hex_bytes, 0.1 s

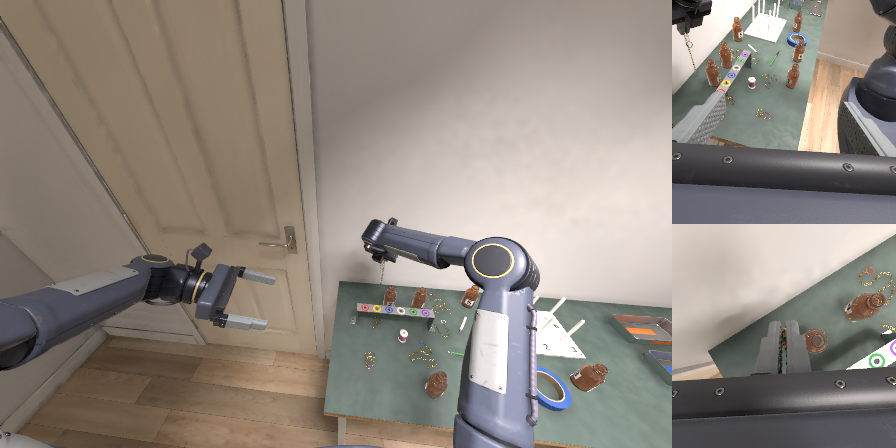R 184 585 615, 30 84 45, 83 0 -55, 4. L -155 421 308, 91 40 6, 10 -7 -99, 110. Base. Camera 1608, 0 57 82, 100 0 0

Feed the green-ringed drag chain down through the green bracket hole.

89080471E8557FB77DFFF800800800800800800000800800800
